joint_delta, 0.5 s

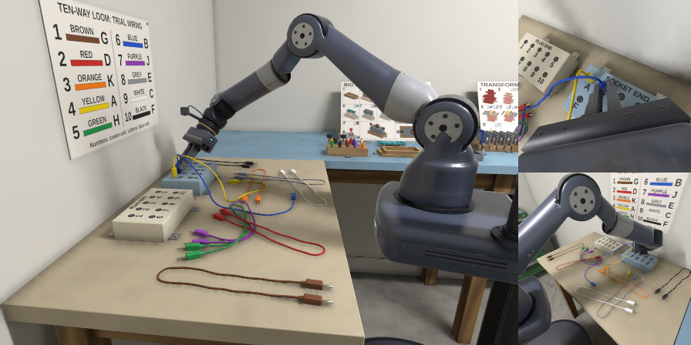R joints 13 65 53 51 58 -97, 727 -3 67, 36 59 -72, 85 -53 -1, 11. Torso joints 534. Base. Camera 193 771 349, 33 -89 -32, -94 -35 -1

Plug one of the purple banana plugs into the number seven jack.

R501497501499502501514 B500500500
